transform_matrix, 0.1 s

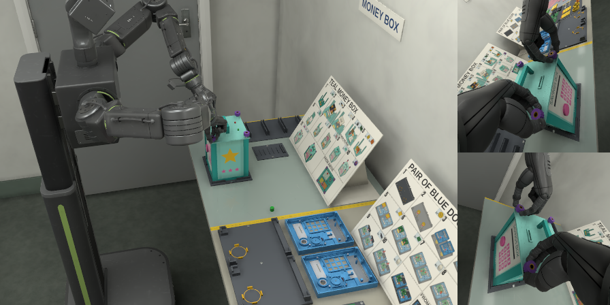R 413 -74 185, -2 -2 -100, 64 77 -2, 13, tips 12 27 104, 20 53 105, 5 52 104, -9 34 53, -18 33 48. L 412 66 187, -1 2 -100, -72 70 2, 13, tips 14 -27 104, 20 -53 105, 5 -52 106, -8 -34 52, -17 -33 47. Base. Camera 198 -1426 1092, 16 80 -58, 98 -21 -2
right matrix: -0.770 0.637 -0.018 0.413 0.638 0.770 -0.017 -0.074 0.002 -0.025 -1.000 0.185; gripper: 0.013; thumb: 0.012 0.027 0.104; index: 0.020 0.053 0.105; middle: 0.005 0.052 0.104; ring: -0.009 0.034 0.053; little: -0.018 0.033 0.048
left matrix: -0.699 -0.715 -0.014 0.412 -0.716 0.698 0.019 0.066 -0.004 0.024 -1.000 0.187; gripper: 0.013; thumb: 0.014 -0.027 0.104; index: 0.020 -0.053 0.105; middle: 0.005 -0.052 0.106; ring: -0.008 -0.034 0.052; little: -0.017 -0.033 0.047
base: 0.000 0.000 0.000

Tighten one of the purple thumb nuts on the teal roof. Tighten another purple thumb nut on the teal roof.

right matrix: -0.426 0.905 -0.007 0.415 0.905 0.426 -0.003 -0.073 0.000 -0.008 -1.000 0.187; gripper: 0.000; thumb: 0.014 0.040 0.100; index: 0.019 0.045 0.103; middle: 0.005 0.046 0.102; ring: -0.009 0.034 0.051; little: -0.017 0.033 0.046
left matrix: -0.940 -0.341 -0.004 0.414 -0.341 0.940 0.005 0.065 0.002 0.006 -1.000 0.187; gripper: 0.001; thumb: 0.013 -0.040 0.100; index: 0.019 -0.045 0.103; middle: 0.005 -0.044 0.102; ring: -0.008 -0.034 0.051
